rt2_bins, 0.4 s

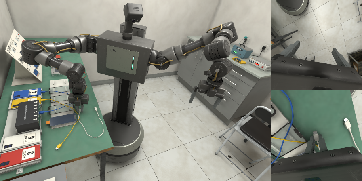R 406 -169 12, 0 0 -100, -32 95 0, 16. L 365 515 273, 0 0 -100, 0 100 0, 110. Base. Camera 1057 252 765, -79 -11 -60, -23 96 14

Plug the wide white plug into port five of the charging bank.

0 128 127 140 129 128 134 242 128 128 128 128 128 128 0 128 128 128
